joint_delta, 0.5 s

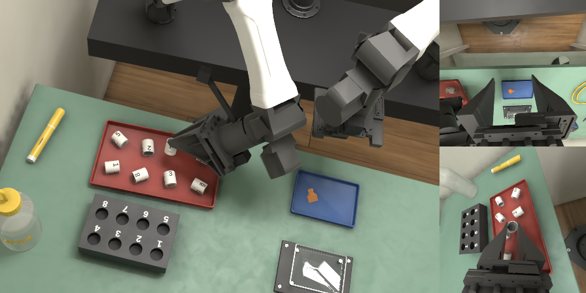R joints 39 37 94 70 133 -15, 368 -212 71, 22 -70 -68, -82 25 -52, 21. L joints 42 13 98 68 93 43, 273 83 118, 5 3 -100, -3 100 3, 75. Camera 893 -194 1120, -45 6 -89, -15 98 14

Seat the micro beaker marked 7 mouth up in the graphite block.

R400572289558493144495
